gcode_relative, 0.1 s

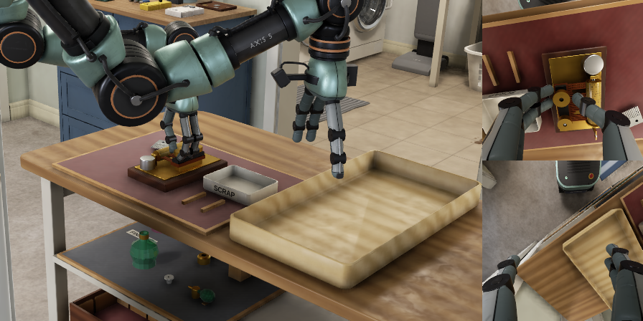R 564 -184 257, 0 1 -100, 0 100 1, 126, tips 0 -75 146, 12 74 147, -12 74 147. L 444 303 79, 0 0 -100, -39 92 0, 28, tips 0 23 146, 12 -22 147, -12 -22 147. Base. Camera 124 -1253 693, 26 89 -37, 96 -27 4

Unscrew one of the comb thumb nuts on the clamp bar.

T2 G91 G1 X0.0 Y-0.2 Z-0.7 A-0.1 B0.1 C-11.9 S28.6
